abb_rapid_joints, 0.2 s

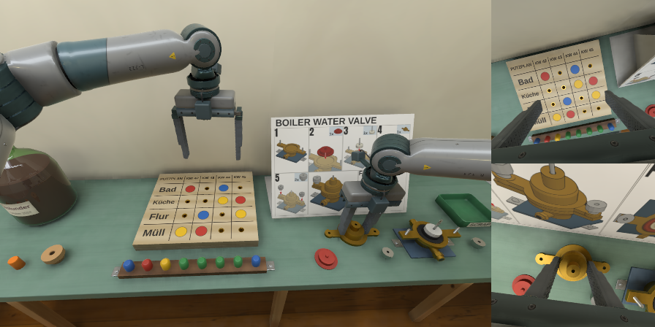R joints 99 52 -111 116 -92 75 59, 536 -282 24, 0 0 -100, 9 -100 0, 56. L joints 104 27 -91 93 -78 94 -114, 625 114 208, 0 0 -100, 0 -100 0, 128. Torso joints 587. Base. Camera 142 3 564, 78 4 -62, 4 -100 0
T_ROB_R: MoveAbsJ [98.9,51.8,-111.3,116.2,-91.8,74.8,58.8], vmax, fine, tool0;
T_ROB_R: g_MoveTo 55.7;
T_ROB_L: MoveAbsJ [103.9,27.4,-91.2,93.0,-77.5,94.5,-114.0], vmax, fine, tool0;
T_ROB_L: g_MoveTo 128.0;
Set_torso [586.7];
Set_base [0.0,0.0,0.0];

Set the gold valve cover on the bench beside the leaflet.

T_ROB_R: MoveAbsJ [98.8,51.8,-111.3,116.2,-91.8,74.8,58.8], vmax, fine, tool0;
T_ROB_R: g_MoveTo 45.7;
Set_base [0.1,0.0,0.0];
